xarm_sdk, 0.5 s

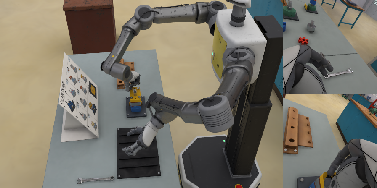R 570 -31 115, 3 -4 -100, -56 -83 2, 0, tips 18 40 122, 19 63 124, 7 47 76, -11 44 68. L 597 383 157, 76 -27 -59, -18 -96 21, 68, tips 12 -9 134, 26 -93 135, 7 -93 135, -11 -44 71. Base. Camera 554 1336 1279, -2 -75 -66, -100 6 -3
right.set_servo_cartesian([570.0, -31.2, 115.3, 178.9, -2.9, -33.8])
right.set_gripper_position(0)
right.move_thumb(17.9, 39.6, 121.8)
right.move_index(19.1, 63.2, 124.0)
right.move_middle(6.8, 47.2, 76.1)
right.move_ring(-10.6, 43.7, 67.7)
left.set_servo_cartesian([596.9, 383.1, 156.7, 160.5, -51.5, 4.6])
left.set_gripper_position(555)
left.move_thumb(11.7, -8.7, 133.9)
left.move_index(25.7, -92.5, 135.5)
left.move_middle(7.3, -92.6, 135.1)
left.move_ring(-10.7, -43.6, 71.2)
base.move(0.0, 0.0, 0.0)

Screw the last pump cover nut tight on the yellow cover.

right.set_servo_cartesian([569.6, -31.6, 113.5, 178.8, -2.8, -101.3])
right.set_gripper_position(3)
right.move_thumb(18.9, 47.7, 119.8)
right.move_index(19.9, 54.1, 120.1)
right.move_middle(6.8, 47.2, 70.2)
right.move_ring(-10.6, 45.0, 62.7)
left.set_servo_cartesian([596.6, 382.7, 157.1, 160.6, -51.6, 4.6])
left.set_gripper_position(557)
left.move_thumb(11.5, -8.2, 133.8)
left.move_index(25.7, -92.6, 135.5)
left.move_middle(7.2, -93.4, 135.1)
left.move_ring(-10.8, -43.2, 70.6)
base.move(0.0, 0.1, 0.0)
